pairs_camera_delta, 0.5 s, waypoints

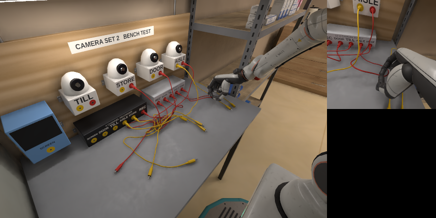R 285 -61 905, -35 81 46, -36 -58 73, 0, tips 25 56 154, 27 73 156, 9 64 89, -15 61 79, -31 60 72. Base. Camera 1344, 0 -78 -63

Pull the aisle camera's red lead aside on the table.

position x=+19 y=+3 z=+18 rotation rx=+0.0 ry=+0.1 rz=-0.1 thumb thumb_x=+1 thumb_y=+8 thumb_z=-4 index index_x=+1 index_y=-8 index_z=-5 middle middle_x=+0 middle_y=+0 middle_z=+0 ring ring_x=+0 ring_y=+0 ring_z=+0 little little_x=+1 little_y=+0 little_z=+0 | base forward=+0 left=+0 turn_left=+0.0
